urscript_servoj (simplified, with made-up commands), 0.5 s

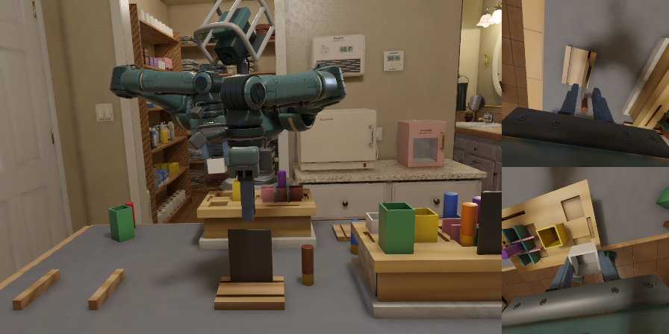R joints 106 2 -94 96 -76 81 70, 360 97 199, 3 8 -100, 39 -92 -6, 43. L joints 100 33 -107 48 -76 87 -52, 612 331 164, 0 0 -100, -91 -41 1, 26. Torso joints 436. Base. Camera 1169 648 365, -86 -48 -18, -48 88 -4
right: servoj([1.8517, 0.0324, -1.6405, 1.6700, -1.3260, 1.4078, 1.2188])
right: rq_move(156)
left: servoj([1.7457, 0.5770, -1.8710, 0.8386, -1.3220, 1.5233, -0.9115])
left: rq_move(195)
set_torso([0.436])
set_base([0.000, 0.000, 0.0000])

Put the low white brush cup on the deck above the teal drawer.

right: servoj([1.7780, -0.0134, -1.7092, 1.6643, -1.4051, 1.3361, 1.2180])
right: rq_move(179)
left: servoj([1.7460, 0.5781, -1.8709, 0.8424, -1.3220, 1.5226, -0.9090])
set_base([0.000, 0.000, 0.0006])
